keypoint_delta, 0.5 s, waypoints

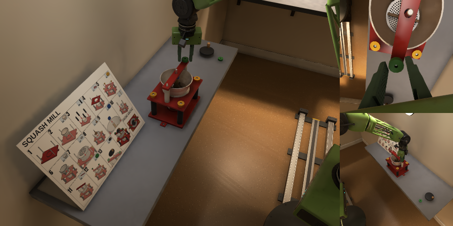R 69 658 939, 0 100 0, -100 0 -2, 35. Base. Camera 855, 1 72 70, 100 -1 0

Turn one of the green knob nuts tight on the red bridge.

R500500500465500492537500508
